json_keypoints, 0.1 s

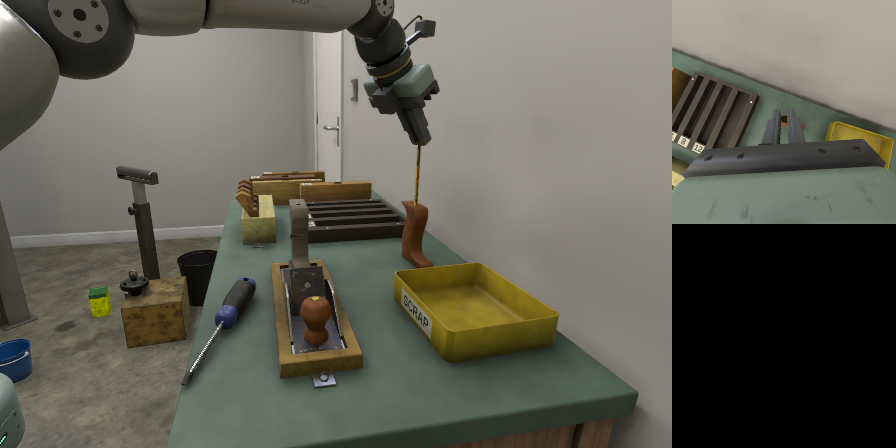R 733 346 231, 51 26 -82, 44 -90 0, 9. Camera 464 -307 287, 17 94 -30, 98 -18 0
{"arm": {"points": [671.5, 315.5, 329.0, 726.5, 359.3, 230.7, 739.6, 333.0, 230.6]}}

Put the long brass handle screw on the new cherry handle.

{"arm": {"points": [671.4, 315.5, 317.0, 728.6, 355.2, 218.6, 737.5, 337.1, 218.6]}}
